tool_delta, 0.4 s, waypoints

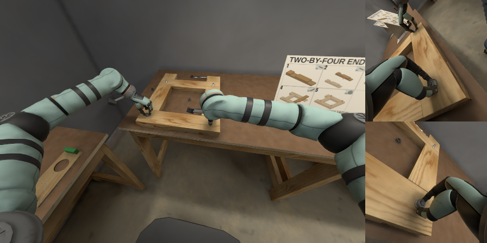R 116 412 375, -1 100 0, 45 0 89, 6, tips 11 26 104, 13 52 104, 6 37 56. L -189 411 439, 1 100 1, -100 1 2, 6, tips 14 -23 104, 14 -49 106, 5 -36 58. Base. Camera 462, -3 73 68, 100 4 0

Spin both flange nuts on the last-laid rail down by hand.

R502500502500499514494t506505499i500498499m500500500 L499501504500501513494t499493498i501510497m500500500 B500499500
